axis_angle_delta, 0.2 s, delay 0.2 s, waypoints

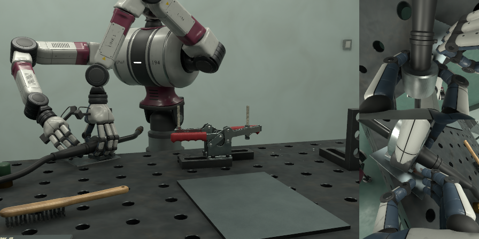R 540 14 26, 5 83 -56, 81 29 50, 13, tips 0 -16 144, 23 14 147, 0 15 147, -23 15 147. L 501 74 31, 11 7 -99, -6 -100 -7, 47, tips 0 36 144, 23 -10 148, 0 -29 147, -23 -27 147. Camera 1428 969 354, -83 -53 -18, -54 84 -1

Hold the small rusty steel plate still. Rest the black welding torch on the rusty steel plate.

right position: -0.1 0.0 -0.3; rotation: -0.97 -0.23 -0.02 0.2; gripper: 2.2; thumb: 0.0 -0.8 0.3; index: 0.0 0.0 0.0; middle: 0.0 0.0 0.0; ring: 0.0 0.0 0.0
left position: -0.1 0.1 0.0; rotation: -0.68 0.23 0.70 0.5; gripper: 5.0; thumb: 0.0 0.2 0.0; index: 0.0 -0.2 0.0; middle: 0.0 -0.3 0.0; ring: 0.0 -0.2 0.0
